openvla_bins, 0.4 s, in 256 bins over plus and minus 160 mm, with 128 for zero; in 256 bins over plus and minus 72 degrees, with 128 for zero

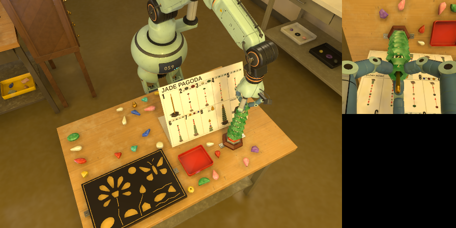R 291 -32 976, 2 62 79, -100 -3 5, 22, tips 0 -19 132, 15 8 132, -18 9 132. Base. Camera 1029, -2 -61 -79

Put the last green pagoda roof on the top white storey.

128 132 133 128 128 128 12 128 128 128 128 128 128 128 128 128 128 128 128
